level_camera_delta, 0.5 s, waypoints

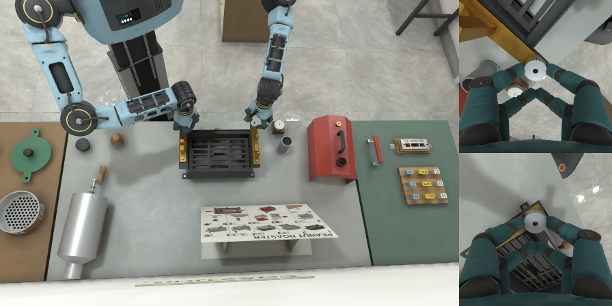R -82 1066 503, 0 100 0, 51 0 86, 21, tips 18 -19 131, 19 19 131, -19 6 127, -19 -6 127. L 191 1067 537, 0 100 -1, -70 0 72, 21, tips 18 19 130, 19 -19 130, -19 -5 126, -19 6 126. Base. Camera 2026, 7 93 35, 100 -8 0

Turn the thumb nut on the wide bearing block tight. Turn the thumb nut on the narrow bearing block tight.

R481500492500639500485t500516495i500477490m500492496r500508496 L503500479500639499486t500485495i500522491m500508496r500492496 B500500500
